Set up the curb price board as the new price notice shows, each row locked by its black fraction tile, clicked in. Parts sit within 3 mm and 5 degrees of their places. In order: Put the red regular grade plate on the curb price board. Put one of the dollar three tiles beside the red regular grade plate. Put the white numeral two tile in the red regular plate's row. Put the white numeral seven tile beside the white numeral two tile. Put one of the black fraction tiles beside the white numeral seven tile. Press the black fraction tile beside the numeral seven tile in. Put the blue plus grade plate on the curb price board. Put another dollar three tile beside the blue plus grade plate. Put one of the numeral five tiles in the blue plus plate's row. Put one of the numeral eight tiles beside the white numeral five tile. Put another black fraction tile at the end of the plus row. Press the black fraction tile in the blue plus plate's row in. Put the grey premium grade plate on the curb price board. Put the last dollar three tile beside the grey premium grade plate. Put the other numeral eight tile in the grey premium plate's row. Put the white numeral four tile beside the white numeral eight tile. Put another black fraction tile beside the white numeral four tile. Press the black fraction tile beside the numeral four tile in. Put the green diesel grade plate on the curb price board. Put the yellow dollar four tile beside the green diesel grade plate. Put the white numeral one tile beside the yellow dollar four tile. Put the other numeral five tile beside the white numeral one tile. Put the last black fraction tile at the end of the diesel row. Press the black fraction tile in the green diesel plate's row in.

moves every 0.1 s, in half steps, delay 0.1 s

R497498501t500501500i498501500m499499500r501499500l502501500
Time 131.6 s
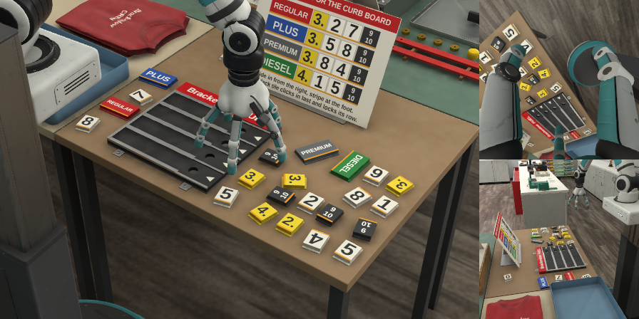C540 R496753568500600500416500554158t500410647i585472647m553573647r447573647l415472647e430614582

Rt500505500i494502501m496495501r504495501l506502501
Rt500512503i480506505m488483505r512483505l520506505
Rt500514504i480506505m488483505r512483505l520506505
Rt500514503i480507504m488483504r512483504l520507504
Ri480507502m488483502r512483502l518506502
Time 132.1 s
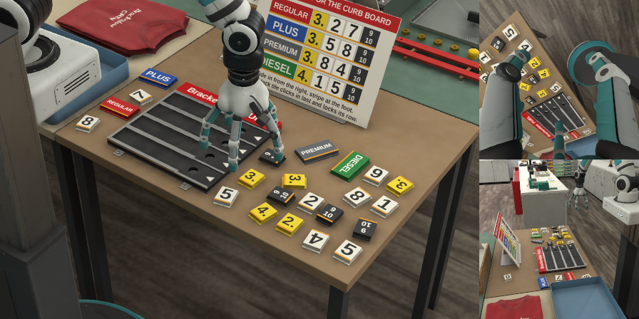C540 R496753568500600500416500554136t500421649i570477651m543560651r457560651l430477651e430614582

Rt500507499i480507500m488483500r512483500l514505500
Rt500507499i480506499m488483499r512483499l511504499
Rt500509498i480506497m490486498r510486498l508503498
Rt500512497i481506496m492490497r508490497l507502498
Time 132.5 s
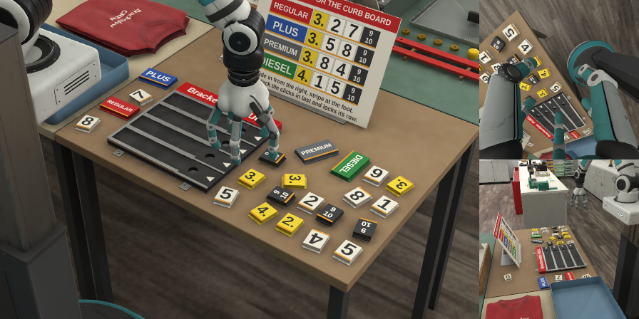C540 R496753568500600500416500554095t500433650i547485652m529540652r471540652l448483652e430614582

Rt500511497i481506495m494493497r506493497l506502498
Ri482506493m496495496r504495496l506502497
Ri483506492m497496497r503496497l506502497
Rt500501500i483506491
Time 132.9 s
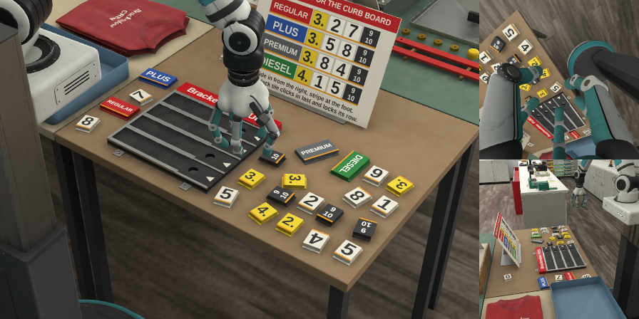C540 R496753568500600500416500554068t500446647i524492647m521529648r479529648l457486649e430614582

Ri484505490
Ri485505489l501500499
Ri486505488
Ri487504487
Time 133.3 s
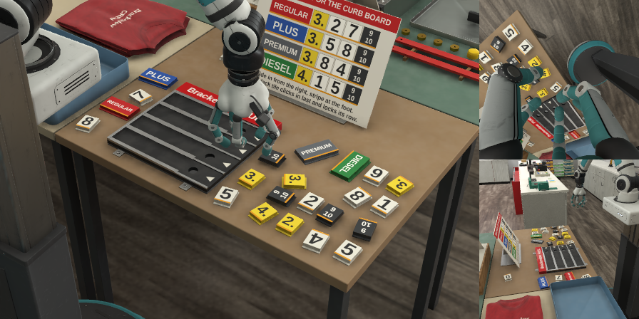C540 R496753568500600500416500554064t500447647i504499635m519527646r481527646l461487647e430614582

R497498501i488504486
Ri489503486
Ri490503485
Ri491503485 B498500500
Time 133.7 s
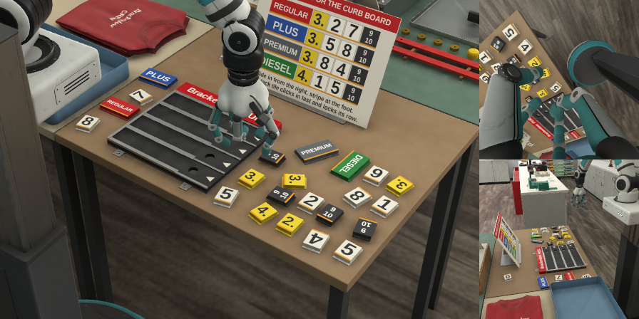C540 R496753568500600500416500554064t500447647i488504617m519527646r481527646l461487646e430613582

Ri493502485 B489501500
Ri496501488 B475502500
Ri498501491 B464503500
Ri500500492 B463503501
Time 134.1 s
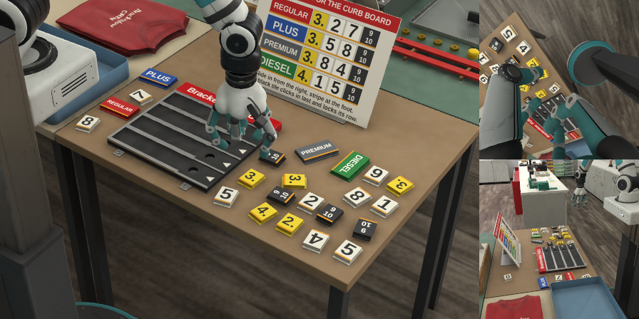C540 R493753563500600500416500554064t500447647i480506600m519527646r481527646l461487646e424613575

B473502501
B489498500
B499489500
B500477500
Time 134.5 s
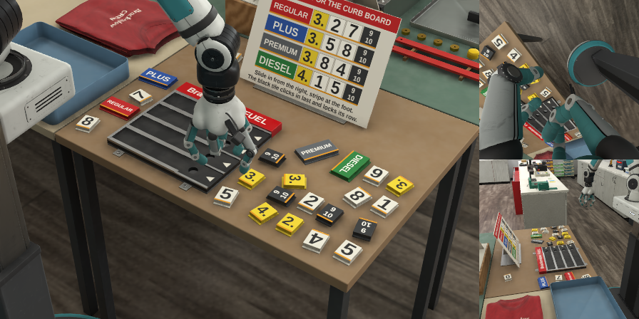C540 R485752554500600501416500554064t500447647i480506594m519527646r481527646l461487646e421614569

B499469500
B498470500
B498480500
B499490500
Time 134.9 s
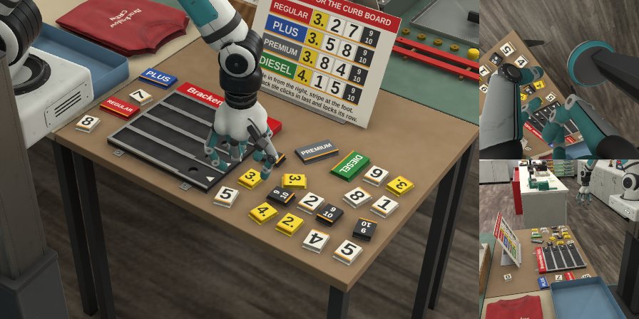C540 R497753548500600500416500554064t500447647i480506594m519527646r481527646l461487646e430614562

B502487500
B506474501
B509459500
B510449500
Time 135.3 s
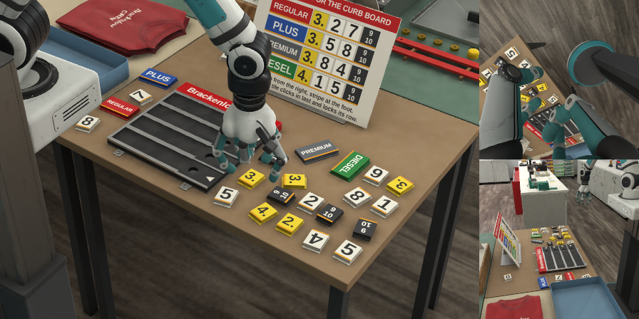C540 R503752546501600500416501554064t500447647i480506594m519527646r481527646l461487646e442614557

B510444500
B510446500
R495496502 B509453500
B507465500
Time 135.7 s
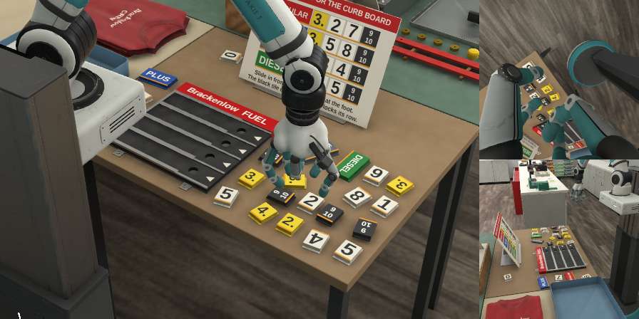C540 R528753535500600500416500554064t500447647i480506594m519527646r481527646l461487646e463613549

B504479500
hold
hold
hold
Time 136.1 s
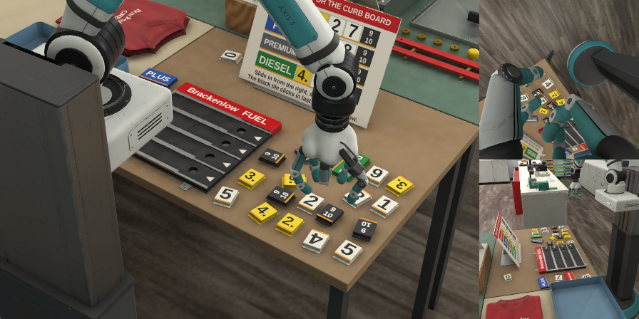C540 R534753533500600500416500554064t500447647i480506594m519527646r481527646l461487646e468613547

hold
hold
hold
hold
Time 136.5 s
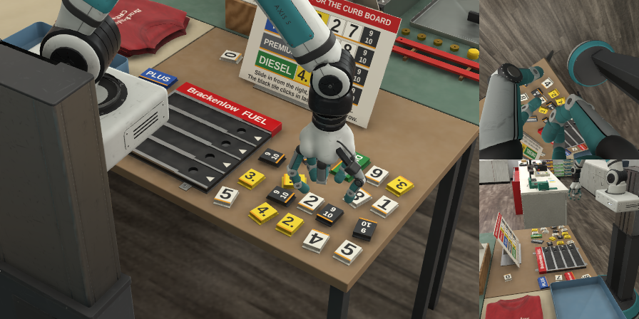C540 R534753533500600500416500554064t500447647i480506594m519527646r481527646l461487646e468614547

hold
hold
R497502501
R498512499e500514500
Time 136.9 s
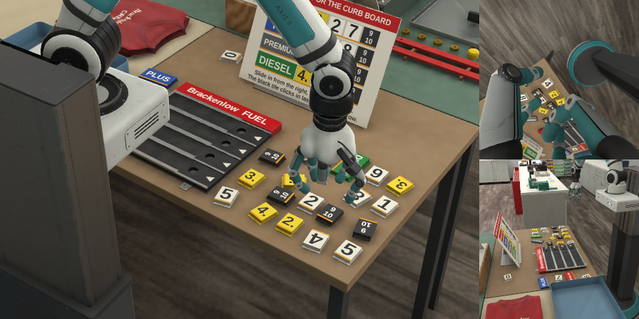C540 R534753533500600500416500554064t500447647i480506594m519527646r481527646l461487646e468614547

R500524500e500526500
R499532502e497536501
R497540501e500540500
R497548501e505544498
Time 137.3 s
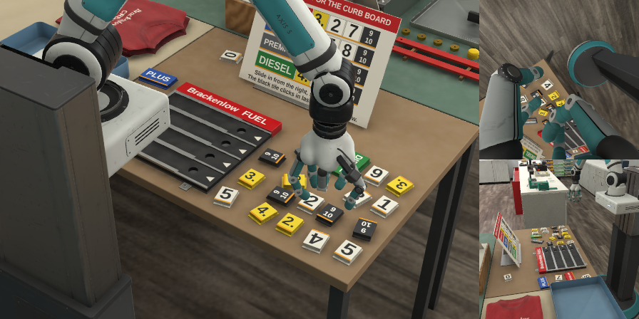C540 R534759533500600500416500554064t500447647i480506594m519527646r481527646l461487646e468621547

R498548499e505544498
R500544500e503544499
R500540500e500542500
R497540501e500542500
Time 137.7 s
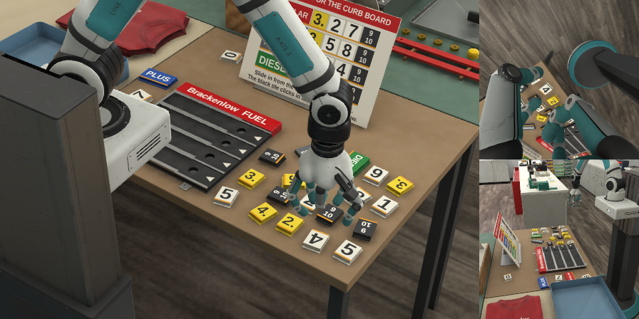C540 R534769533500600500416500554064t500447647i480506594m519527646r481527646l461487646e469631546

R497540501e500542500
R497538501e497540501
R500538500e500540500
R500538500e500540500
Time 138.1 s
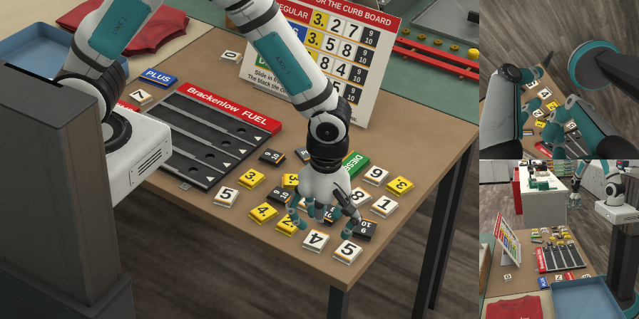C540 R534777533500600500416500554064t500447647i480506594m519527646r481527646l461487646e469637546

R498540499e500540500
R497540501e500540500
R497536501e497540501
R499538502e499542502
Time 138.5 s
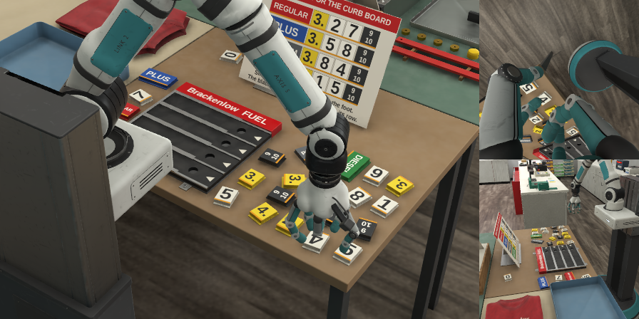C540 R534787533500600500416500554064t500447647i480506594m519527646r481527646l461487646e469648546

R500542500e500542500
R500542500e500542500
R498540499e500542500
R497538501e500540500
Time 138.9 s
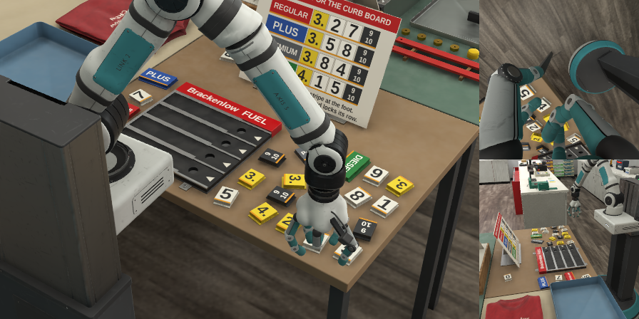C540 R534797533500600500416500554064t500447647i480506594m519527646r481527646l461487646e469658546

R497536501e500538500
R499532502e496536500
R500522500e490532502
R498510499
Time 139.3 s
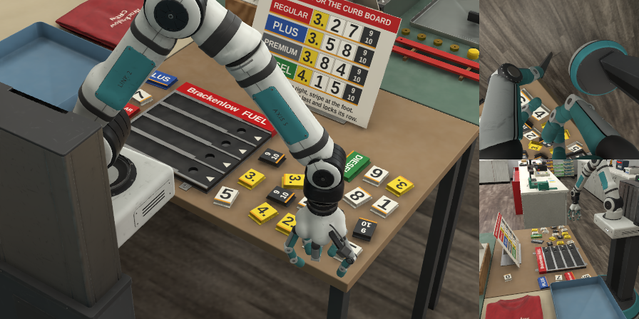C540 R534804533500600500416500554064t500447647i480506594m519527646r481527646l461487646e468665547

hold
hold
hold
hold
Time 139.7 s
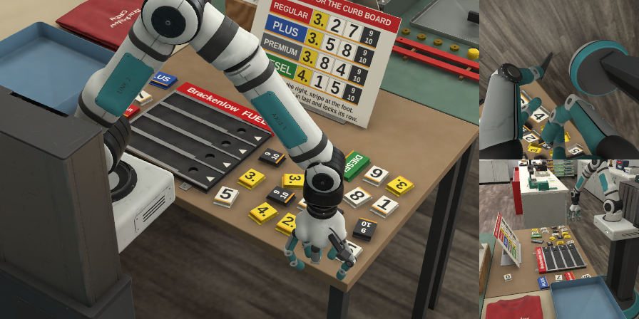C540 R534805533500600500416500554064t500447647i480506594m519527646r481527646l461487646e468666547

Rl502501500
Rl508503502
Rl509503501
Rl517506493
Rl518506493
